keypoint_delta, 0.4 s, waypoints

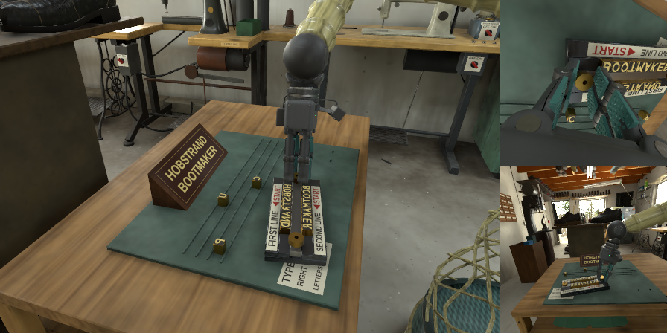R 98 373 618, -4 95 -29, -30 -29 -91, 24. Base. Camera 432, 0 50 86, 100 0 0

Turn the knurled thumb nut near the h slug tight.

R500499500525493476479507526 B500500500
